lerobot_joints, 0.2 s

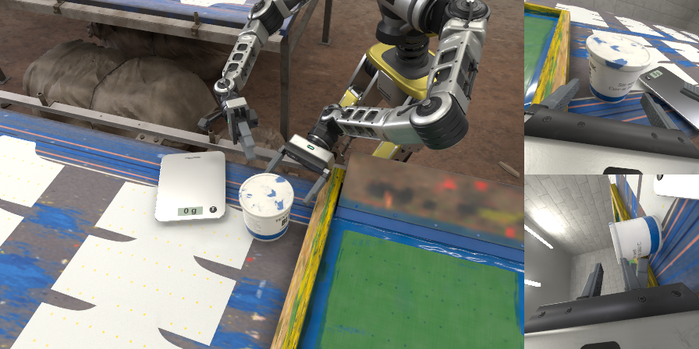R joints 61 6 -76 52 -21 36 -12, 557 163 129, 16 99 -5, -1 -5 -100, 32. L joints 84 43 -124 115 1 -91 -55, 512 258 67, 86 38 -34, 41 -91 0, 110. Torso joints 379. Camera 827 805 858, -27 -59 -76, -89 45 -3
{"right_j1.pos": 61.4, "right_j2.pos": 5.5, "right_j3.pos": -75.9, "right_j4.pos": 52.2, "right_j5.pos": -21.3, "right_j6.pos": 36.0, "right_j7.pos": -11.6, "right_grip.pos": 29, "left_j1.pos": 83.9, "left_j2.pos": 43.0, "left_j3.pos": -124.3, "left_j4.pos": 115.5, "left_j5.pos": 1.3, "left_j6.pos": -91.1, "left_j7.pos": -55.3, "left_grip.pos": 100, "t1.pos": 379.5}

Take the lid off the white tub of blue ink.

{"right_j1.pos": 61.5, "right_j2.pos": 5.3, "right_j3.pos": -75.8, "right_j4.pos": 51.7, "right_j5.pos": -21.3, "right_j6.pos": 36.2, "right_j7.pos": -11.6, "right_grip.pos": 29, "left_j1.pos": 84.0, "left_j2.pos": 43.0, "left_j3.pos": -123.8, "left_j4.pos": 111.4, "left_j5.pos": 1.6, "left_j6.pos": -87.0, "left_j7.pos": -55.9, "left_grip.pos": 100, "t1.pos": 379.5}
